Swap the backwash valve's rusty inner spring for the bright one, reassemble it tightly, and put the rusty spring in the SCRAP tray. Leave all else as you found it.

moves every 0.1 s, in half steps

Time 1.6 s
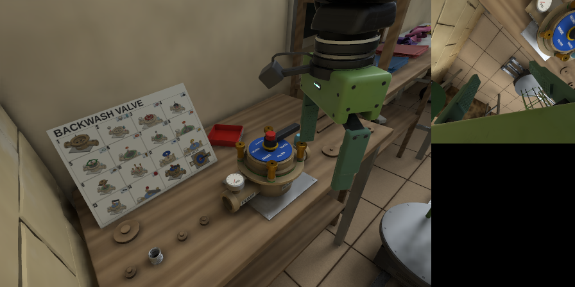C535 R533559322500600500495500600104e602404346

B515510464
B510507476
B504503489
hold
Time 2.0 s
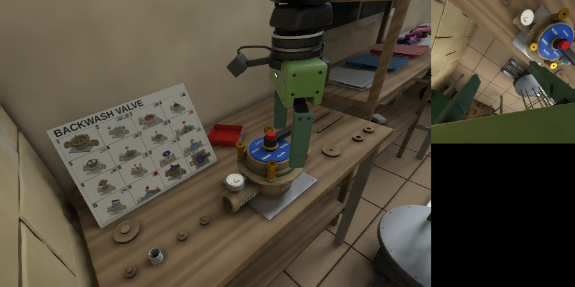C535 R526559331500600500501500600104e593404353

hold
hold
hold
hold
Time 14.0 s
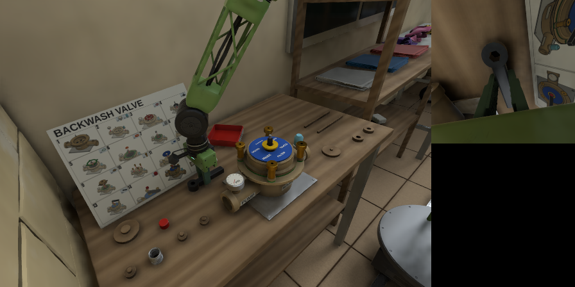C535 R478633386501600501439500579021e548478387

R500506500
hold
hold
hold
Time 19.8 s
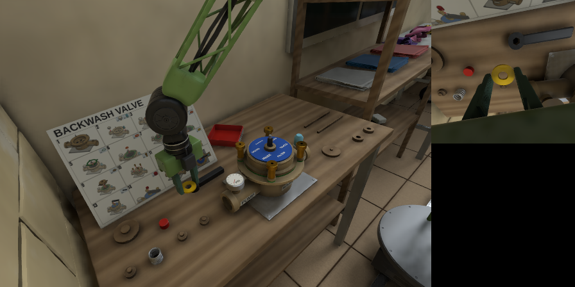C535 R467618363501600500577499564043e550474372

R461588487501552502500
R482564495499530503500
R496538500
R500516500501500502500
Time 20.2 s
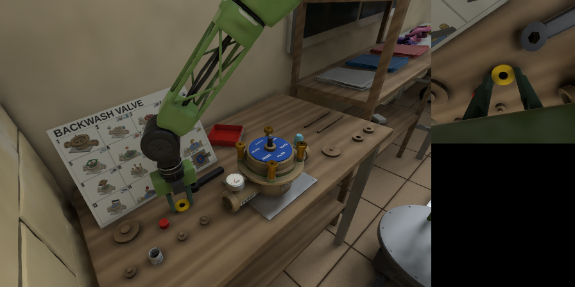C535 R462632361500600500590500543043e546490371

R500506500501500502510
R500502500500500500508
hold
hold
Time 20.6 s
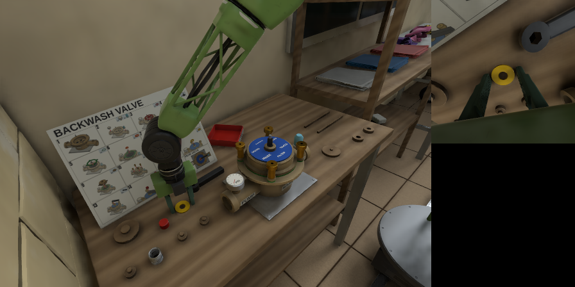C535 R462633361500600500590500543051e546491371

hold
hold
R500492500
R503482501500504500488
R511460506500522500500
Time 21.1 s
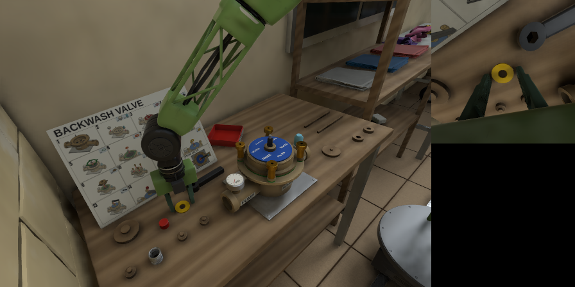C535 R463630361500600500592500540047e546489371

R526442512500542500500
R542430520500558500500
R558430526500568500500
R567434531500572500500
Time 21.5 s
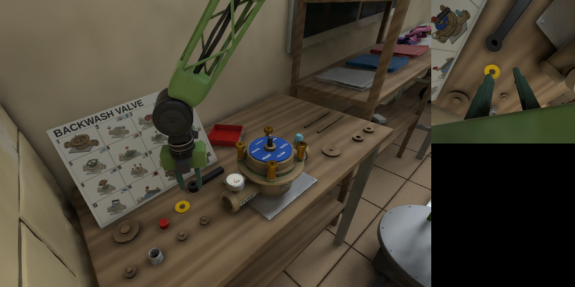C535 R473615366499600500600501496039e551470374

R571436536500572500500
R574440537501572497500
R574442537501574497500
R576446536499574498500
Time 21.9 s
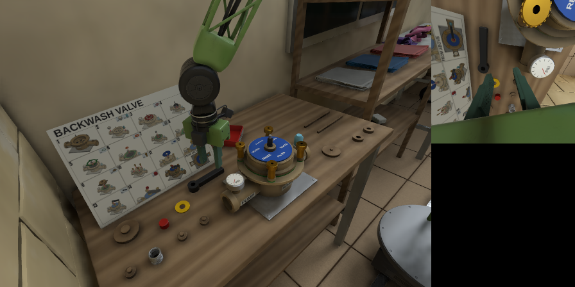C535 R489602374499600500583501444039e558449379

R578450537499572498500
R577456537499572498500
R571466536502572499500
R555484528502564499500
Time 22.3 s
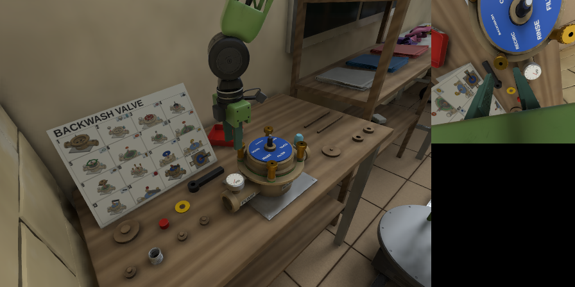C535 R505594382499600500542501409039e566434384

R536504516499552498500
R517524508499530498500
R506534504502510499474
R500524500500500500500
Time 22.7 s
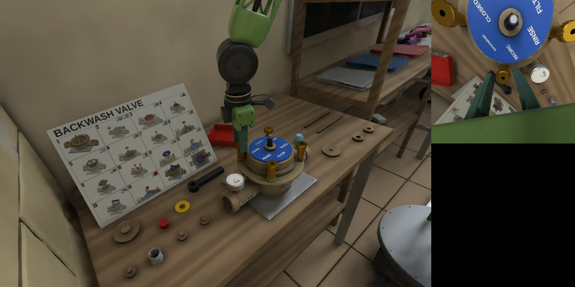C535 R508599383500600500524500403039e566434385

R497508499
hold
R500502500
hold
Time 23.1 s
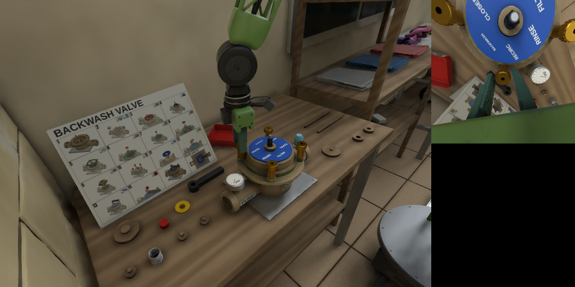C535 R508599383500600500524500403028e565435386

hold
hold
hold
hold
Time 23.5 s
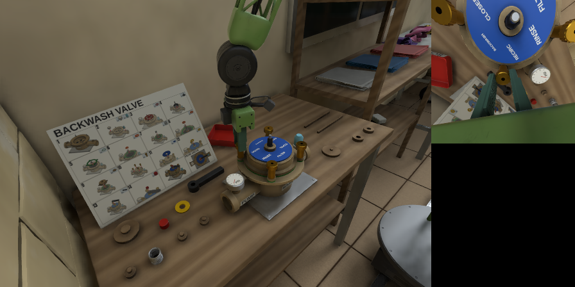C535 R508599383500600500524500403026e565435386

hold
hold
R500498500500466500500
R500498500500430500500
R500500500500418500500
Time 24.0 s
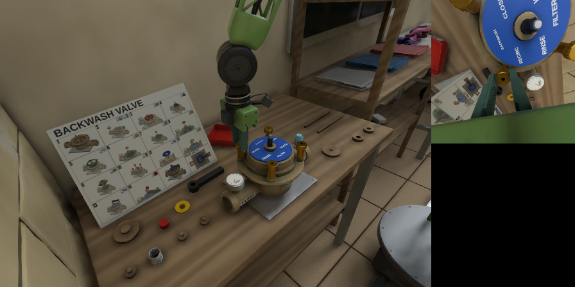C535 R508599383500600500555500416025e565435386

R500500500500418500500
R500500500500418500500
R500500500500418500500
R500500500500418500500
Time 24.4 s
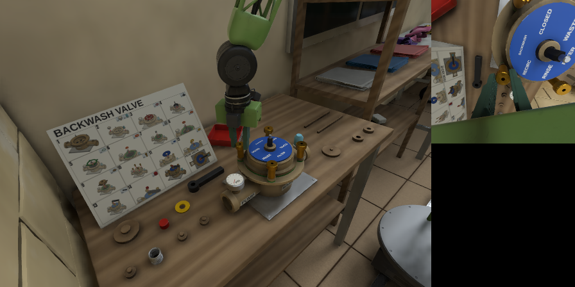C535 R508599383500600500593500464025e565435386

R500500500500418500500
R500500500500420500500
R500500500500420500500
R500500500500418500500
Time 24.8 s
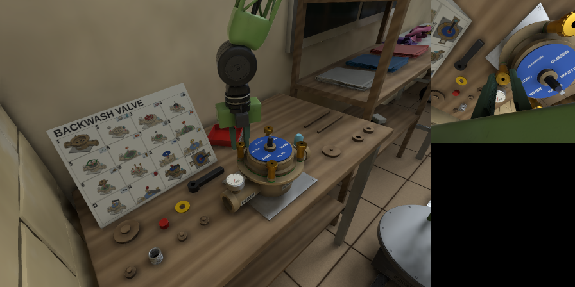C535 R508599384500600500597500524025e565435386

R500500500500418500500
R500500500500418500500
R500500500500418500500
R500500500500418500500
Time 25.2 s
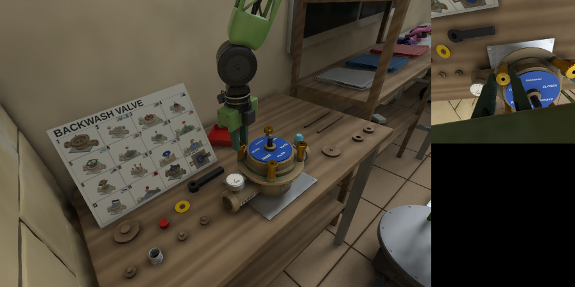C535 R508599383500600500565500576025e565435386

R502500499500418500500
R502500499500418500500
R502500499500418500500
R500500500500418500500
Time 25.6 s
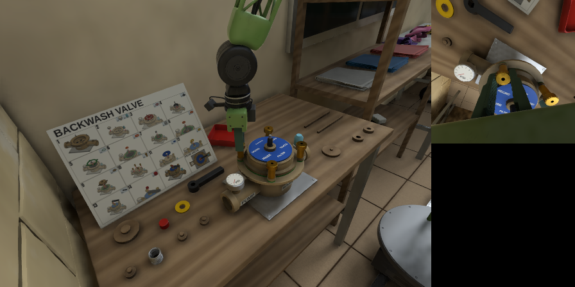C535 R508599383500600500508500600025e565435386

R502500499500418500500
R502500499500418500500
R502500499500418500500
R500500500500418500500
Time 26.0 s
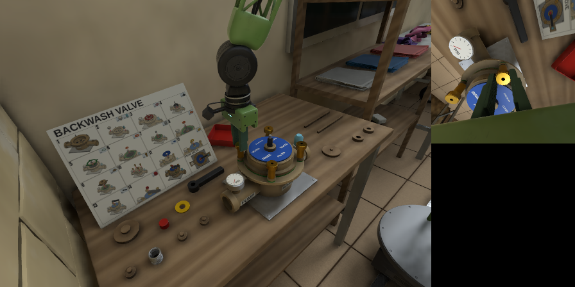C535 R508599383500600500448500586025e565435385

R500500500500418500500
R500500500500420500500
R502500499500420500500
R500500500500418500500
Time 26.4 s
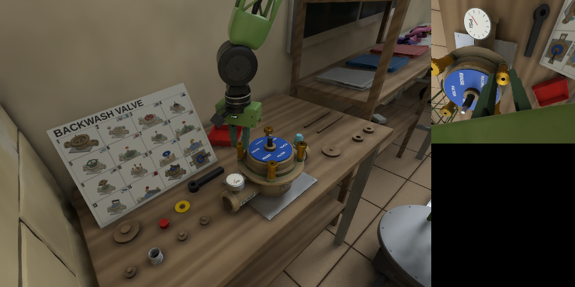C535 R508599383500600500408500540025e565435386

R500500500499418498500
R500500500500418500500
R500500500500418500500
R500500500500418500500
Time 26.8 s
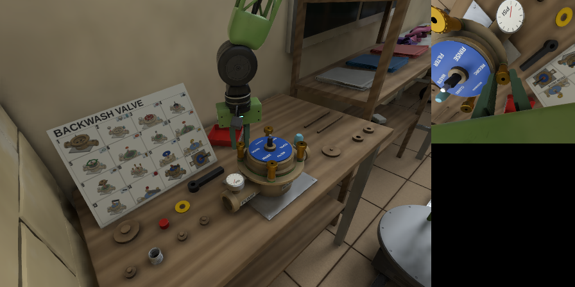C535 R508599383500600500402500479025e565435386

R500500500500418500500
R500500500500418500500
R500500500500418500500
R500500500500418500500
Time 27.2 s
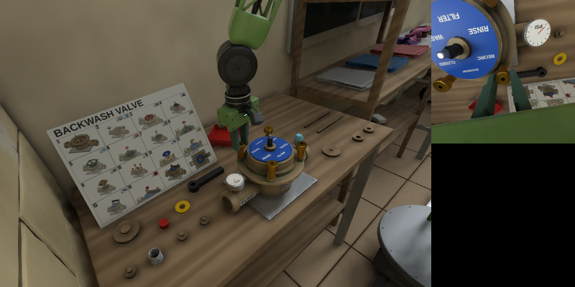C535 R508599383500600500433500426025e565435386

R500500500500418500500
R500500500500418500500
R500500500500430500500
R500500500500460500500
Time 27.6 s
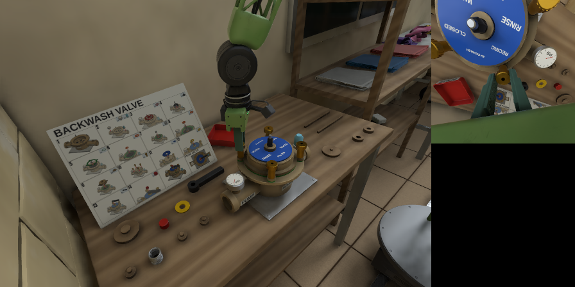C535 R508599383500600500481500402025e565435386

hold
hold
R500500500500534500510
R500500500500568500508
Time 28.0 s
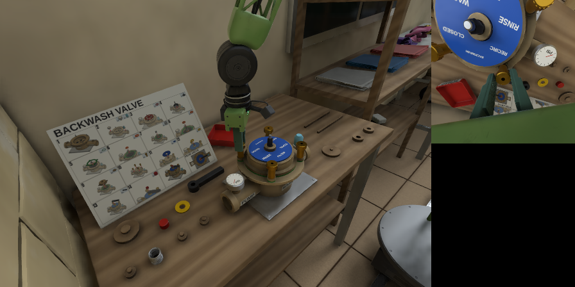C535 R508599383500600500466500406033e565435386

R500500500500582500500
R500500500500582500500
R500500500500582500500
R500500500500582500500
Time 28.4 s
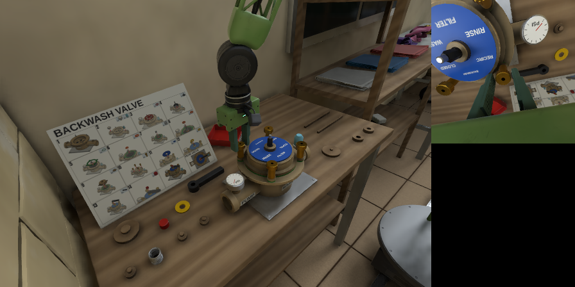C535 R508599383500600500417500444033e565435386

R500500500500582500500
R500500500500582500500
R500500500500582500500
R500500500500582500500
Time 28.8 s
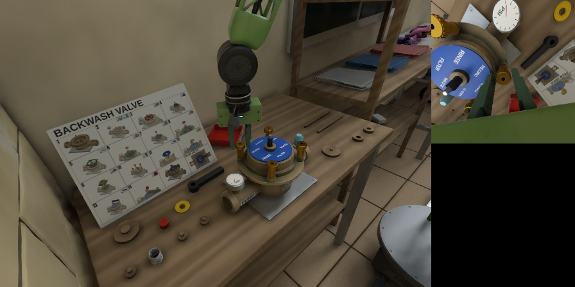C535 R508599383500600500400500502033e565435386

R500500500500580500500
R500500500499580498500
R500500500499582498500
R500502500500582500500
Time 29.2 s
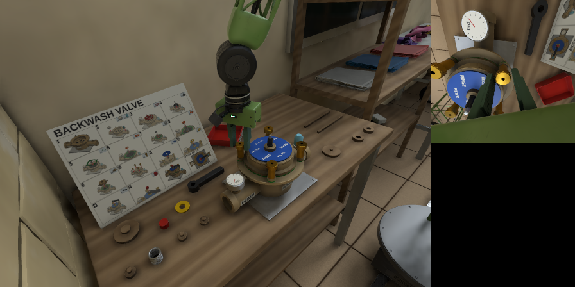C535 R508599383500600500420500560033e565435386

R500500500500582500500
R500500500500582500500
R500500500500582500500
R500500500500582500500
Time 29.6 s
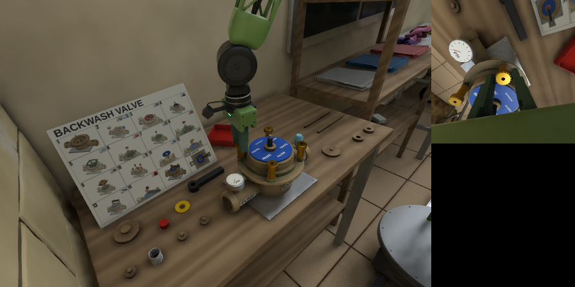C535 R508599383500600500470500595033e565435386

R500500500500582500500
R500500500500580500500
R500500500500580500500
R500500500500582500500
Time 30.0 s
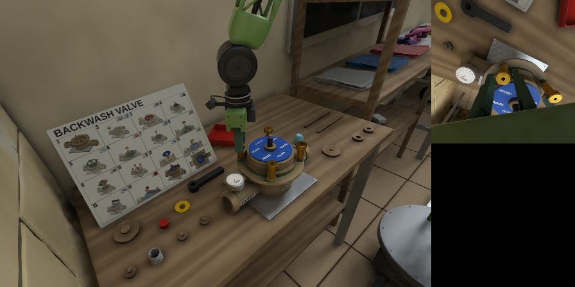C535 R508599383500600500530500595033e565435386

R500500500500582500500
R500500500500582500500
R500500500500582500500
R500500500500582500500
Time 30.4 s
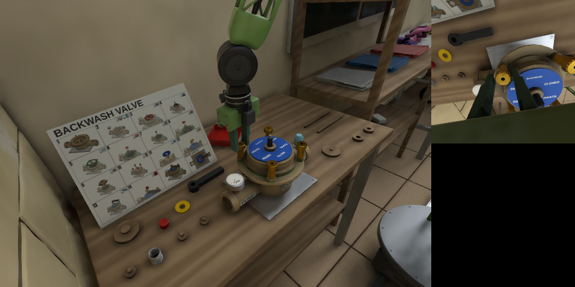C535 R508599383500600500580500560033e565435386

R500500500500582500500
R500500500500582500500
R500500500500580500500
R500500500500580500500
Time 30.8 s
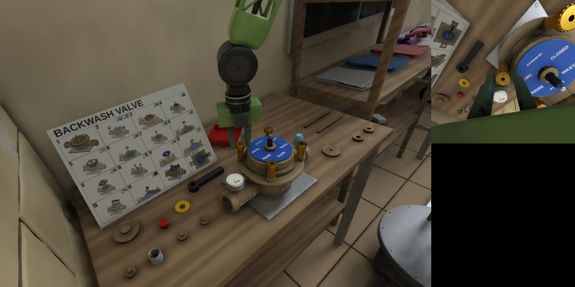C535 R508599383500600500600500502033e565435386

R500500500500582500500
R500500500500582500487
R500500500500538500500
R500500500500472500500
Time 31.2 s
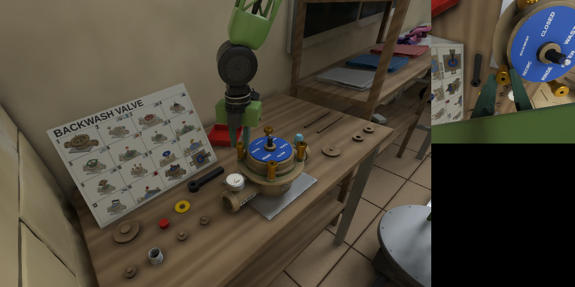C535 R508599383500600500594500465027e565435386

R500500500500430500500
R500500500500418500500
R500500500500418500492
R500500500500418500500
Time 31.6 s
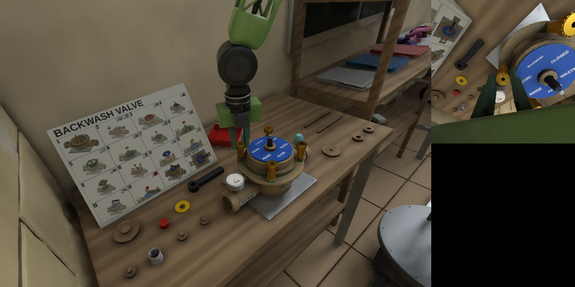C535 R508599383500600500597500525026e565435386

R500500500500418500500
R500500500500418500500
R500500500500418500500
R500500500500418500500
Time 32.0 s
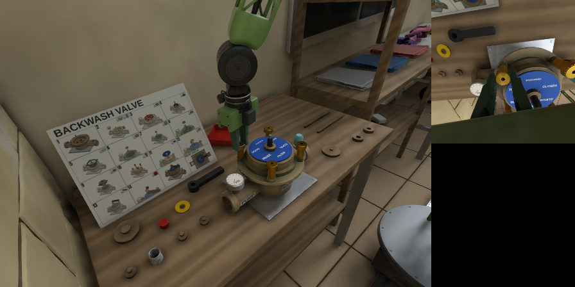C535 R508599383500600500564500577026e565435386

R500500500500418500500
R500500500500420500500
R500500500500420500500
R500500500500418500500
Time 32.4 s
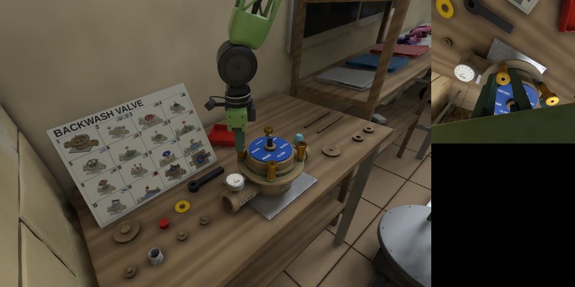C535 R508599383500600500509500600026e565435386

R500500500500418500500
R500500500500418500500
R500500500500418500500
R500500500500418500500
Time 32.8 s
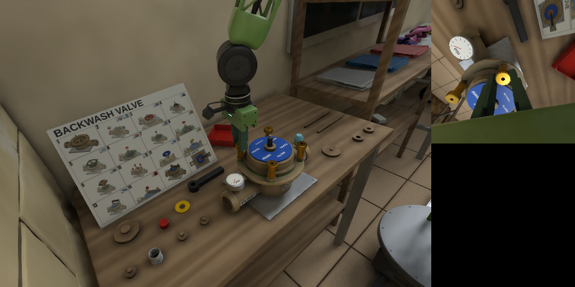C535 R508599383500600500449500586026e565435386

R500500500500418500500
R500500500500418500500
R500500500500418500500
R500500500500418500500
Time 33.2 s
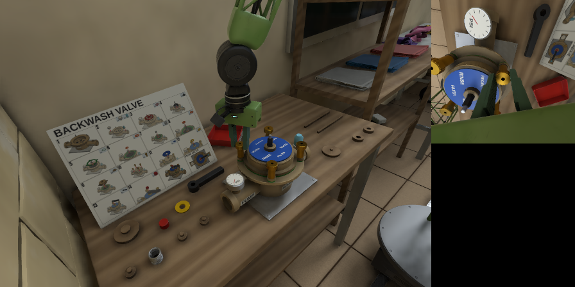C535 R508599383500600500408500540026e565435386

R500502500500418500500
R500502500500418500500
R500502500500418500500
R500502500500418500500
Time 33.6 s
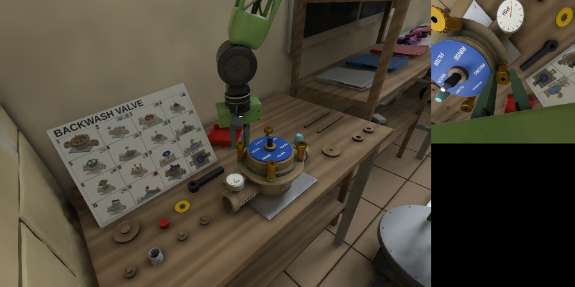C535 R508599383500600500402500479026e565435386

R500502500500418500500
R500502500500420500500
R500502500500420500500
R500502500500418500500
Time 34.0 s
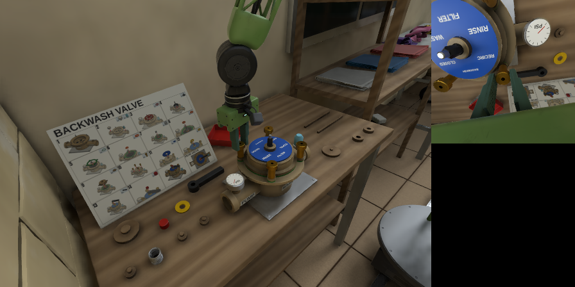C535 R508599383500600500432500426026e565435386

R500502500500418500500
R500502500500418500500
R500502500500428500500
R500502500500460500500
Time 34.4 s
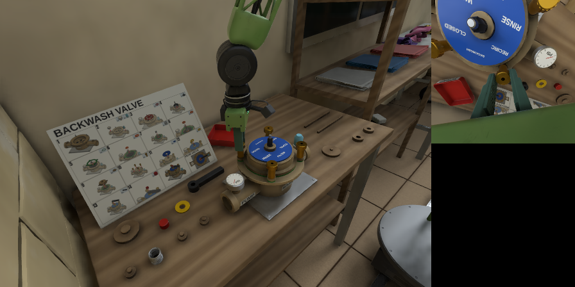C535 R508599383500600500481500402026e565435386

R500502500500488500500
hold
hold
R500502500500534500510
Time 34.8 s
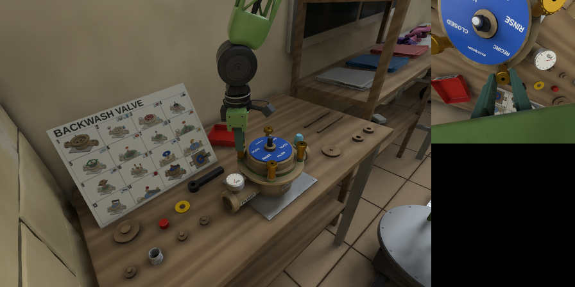C535 R508599383500600500480500402026e565435386

R500502500500570500508
R500502500500582500500
R500500500500582500500
R500500500500582500500
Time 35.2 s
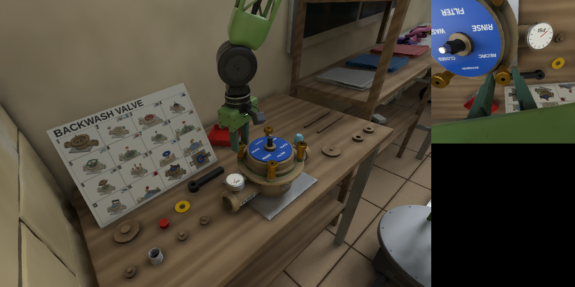C535 R508599383500600500427500431034e565435386

R500500500500582500500
R500500500500582500500
R500500500500582500500
R500500500500582500500
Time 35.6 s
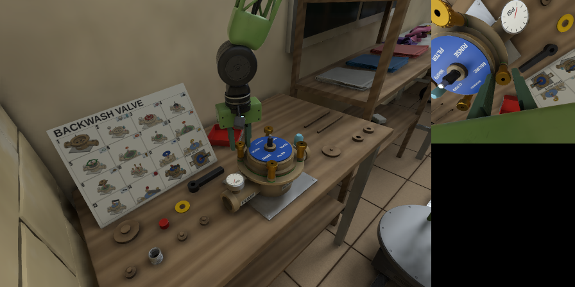C535 R508599383500600500401500487034e565435386

R500500500500582500500
R500500500500582500500
R500500500500582500500
R500500500500582500500
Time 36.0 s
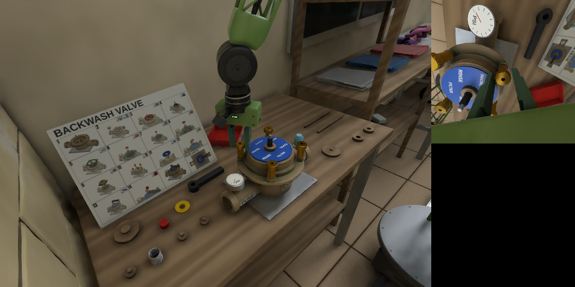C535 R508599383500600500412500547034e565435386

R500500500500580500500
R500500500500580500500
R500500500500582500500
R500500500500582500500
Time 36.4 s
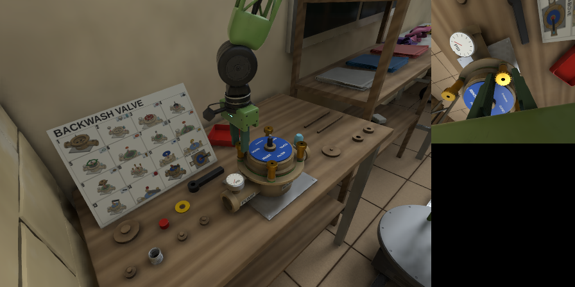C535 R508599383500600500455500589034e565435386

R500500500500582500500
R500500500500582500500
R500500500500582500500
R500500500500582500500
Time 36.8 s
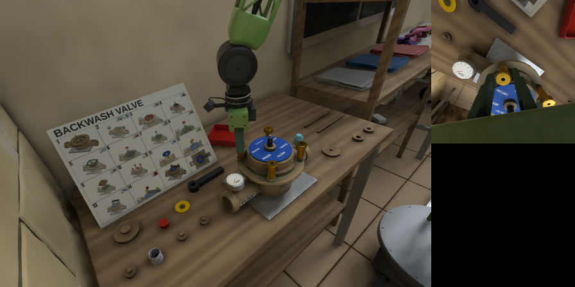C535 R508599383500600500516500599034e565435386

R500500500500582500500
R500500500500580500500
R500500500500580500500
R500500500500582500500
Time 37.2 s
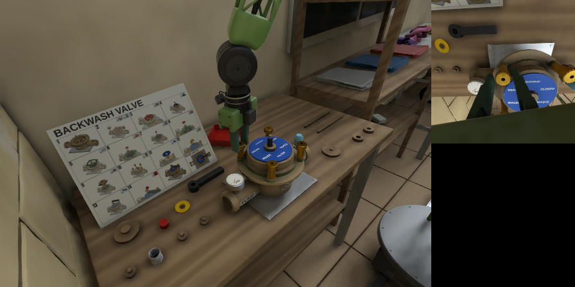C535 R508599383500600500570500572034e565435385

R500500500500582500500
R500500500500582500500
R500500500500582500500
R500500500500582500500
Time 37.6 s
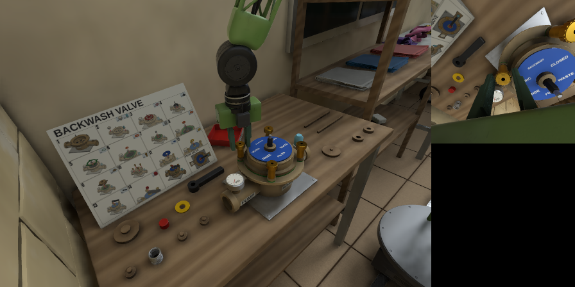C535 R508599383500600500599500517034e565435386

R500500500500556500487
R500500500500492500500
R500500500500440500500
R500500500500420500500
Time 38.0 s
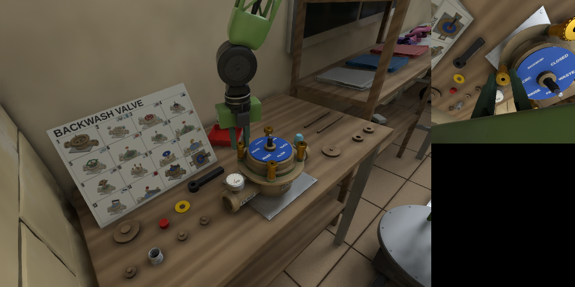C535 R508599383500600500595500530026e565435386

R500500500500418500500
R500500500500418500492
R500500500500418500500
R500500500500418500500
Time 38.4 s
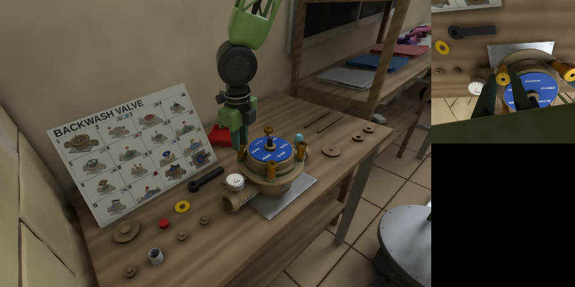C535 R508599383500600500560500580026e565435385

R500500500500418500500
R500500500500418500504
R500500500500418500500
R500500500500418500500
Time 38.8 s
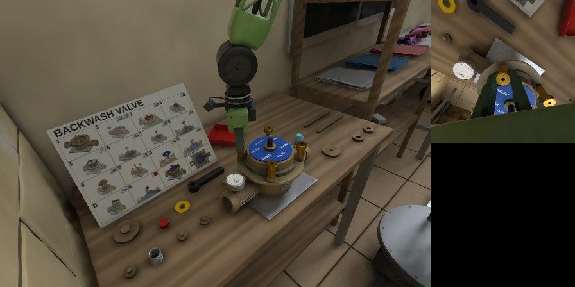C535 R508599383500600500502500600026e565435385

R500500500500418500500
R500500500500418500500
R500500500500418500500
R500500500499418498500
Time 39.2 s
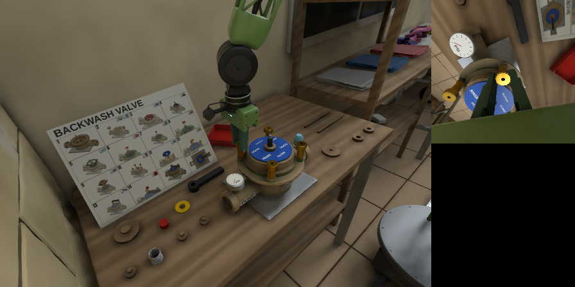C535 R508599383500600500443500582026e565435385

R500500500499418498500
R500500500500418500500
R500500500500418500500
R500500500500418500500
